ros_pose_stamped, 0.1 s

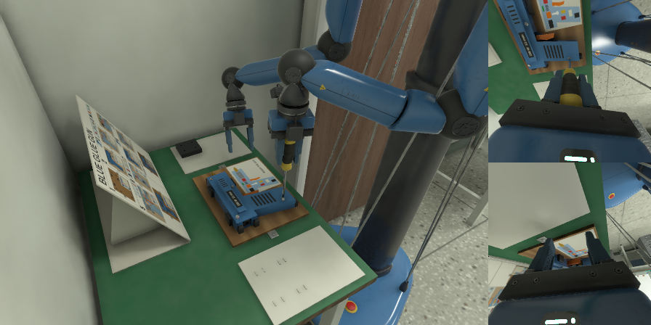R 366 -247 827, 9 49 -87, -98 18 0, 60. L 345 19 969, 0 0 -100, -97 25 0, 30. Base. Camera 660 542 1432, -28 -73 -62, -93 37 -1
right_pose: {position: {x: 0.3661, y: -0.2471, z: 0.8269}, orientation: {x: -0.617, y: 0.743, z: 0.167, w: 0.198}}
right_gripper: {position: 0.0600}
left_pose: {position: {x: 0.3455, y: 0.0186, z: 0.9691}, orientation: {x: -0.612, y: 0.791, z: -0.002, w: 0.000}}
left_gripper: {position: 0.0300}
base: {forward: 0.0000, left: 0.0000, turn_left: 0.000}

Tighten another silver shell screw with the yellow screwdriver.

left_pose: {position: {x: 0.3456, y: 0.0185, z: 0.9628}, orientation: {x: -0.636, y: 0.772, z: -0.002, w: 0.000}}
left_gripper: {position: 0.0000}
base: {forward: -0.0001, left: 0.0000, turn_left: 0.000}
